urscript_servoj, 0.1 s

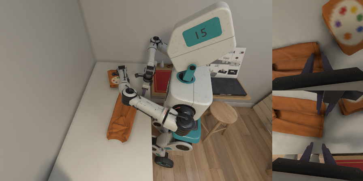R joints 98 35 -100 134 -95 82 95, 316 -103 847, 10 1 -99, 8 -100 0, 39. L joints 90 -12 -103 53 101 -83 -111, 477 -93 804, -7 3 -100, 8 -100 -3, 29. Torso joints 289. Base. Camera 197 559 1675, 17 -62 -77, -96 -29 1
servoj([1.7146, 0.6095, -1.7463, 2.3381, -1.6526, 1.4278, 1.6510]) # right
rq_move(177) # right
servoj([1.5776, -0.2067, -1.7933, 0.9314, 1.7624, -1.4511, -1.9387]) # left
rq_move(197) # left
set_torso([0.289])
set_base([0.000, 0.000, 0.0000])

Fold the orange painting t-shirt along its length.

servoj([1.5754, -0.1980, -1.7945, 0.9441, 1.7592, -1.4471, -1.9351]) # left
rq_move(207) # left
set_base([0.000, 0.000, 0.0001])
